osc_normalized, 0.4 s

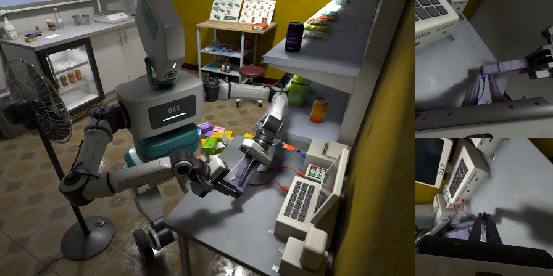R 498 41 78, 22 68 -70, -22 -67 -71, 12. L 475 62 73, 19 -74 -64, -22 -67 71, 25. Base. Camera 973 -396 745, -69 46 -56, 56 83 -2

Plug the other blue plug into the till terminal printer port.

[0.000, 0.002, -0.001, 0.000, 0.000, 0.000, 1.00, 0.002, -0.018, -0.017, 0.000, 0.000, 0.000, 1.00, 0.000, 0.000, 0.000]
